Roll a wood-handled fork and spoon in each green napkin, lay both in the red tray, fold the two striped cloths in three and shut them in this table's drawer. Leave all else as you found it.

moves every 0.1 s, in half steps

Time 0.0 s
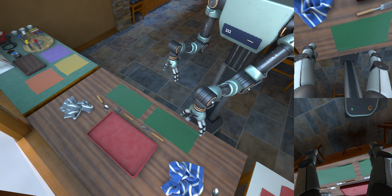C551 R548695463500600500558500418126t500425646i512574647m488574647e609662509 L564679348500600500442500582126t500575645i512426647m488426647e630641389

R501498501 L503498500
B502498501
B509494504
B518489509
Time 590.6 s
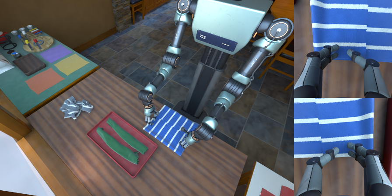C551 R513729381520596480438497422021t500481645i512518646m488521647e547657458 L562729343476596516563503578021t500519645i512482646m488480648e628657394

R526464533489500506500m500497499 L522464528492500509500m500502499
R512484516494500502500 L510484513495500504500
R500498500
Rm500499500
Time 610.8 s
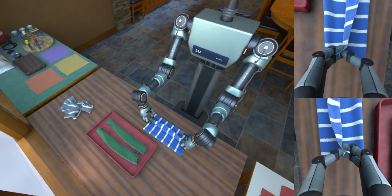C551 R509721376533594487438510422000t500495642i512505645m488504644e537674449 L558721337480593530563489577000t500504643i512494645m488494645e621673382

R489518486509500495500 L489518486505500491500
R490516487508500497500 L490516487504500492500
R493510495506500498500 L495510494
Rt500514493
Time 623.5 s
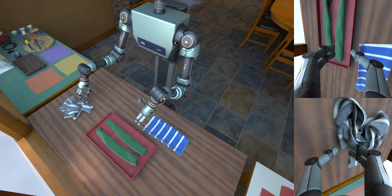C551 R378726432475592469443460428026t500479645i512521646m488521646e442685512 L493695360458589482557542571039t500528646i512472647m488472647e563687418

R500530497497500502500t500501500i500499500m500498500
R500524500497500502500t500506499i500495499m500494499
R501514502t500497502i500501501m500501501
Rt500503499i500497499m500497499
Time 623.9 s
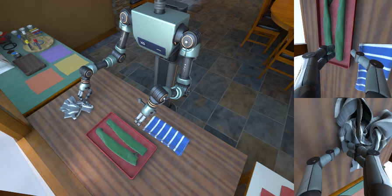C551 R378730432474591467443458429018t500482645i512518646m488517646e444686512 L493695360458589481557542571039t500528646i512472647m488472647e563687418

Rt500497501i500501501m500502501
hold
hold
hold
R500498500
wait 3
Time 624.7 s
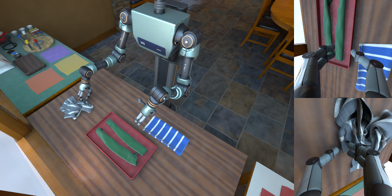C551 R378730432474591467443458429021t500480645i512519647m488518647e444686512 L493695360458589481557542571039t500528646i512472647m488472647e563687418

R502502499
R500506497
R499506496
R499504496i500499500m500499500
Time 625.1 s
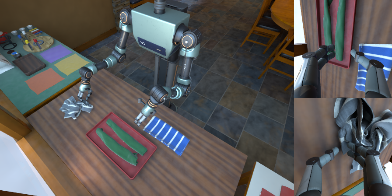C551 R378731431474591467443458429021t500480645i512519647m488518647e444686511 L493695360458589481557542571039t500528646i512472647m488472647e563687418

R498502494m500500499
R498502494m500499500
R495502491t500503499i500498499m500497499
R494502492t500506499i500495499m500495499
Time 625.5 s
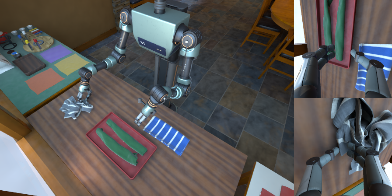C551 R377732429474591467443458429018t500482644i512517646m488517646e444686509 L493695360458589481557542571039t500528646i512472647m488472647e563687418

R494500492t500510497i500492498m500492498
R495498494t500512495i500490496m500490496
R498496494t500512495i500489496m500489496
R498498497t500508497i500493498m500493498
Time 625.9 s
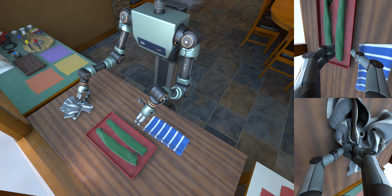C551 R376732428474591467443458429000t500493641i512508643m488508643e443685507 L493695360458589481557542571039t500528646i512472647m488472647e563687418

R498498497
R498500497t500504499
Rt500502500i500498500m500497500
Rt500500501i500500501m500499500
Rt500498502i500501501m500500501
Rt500500501i500499500m500499500
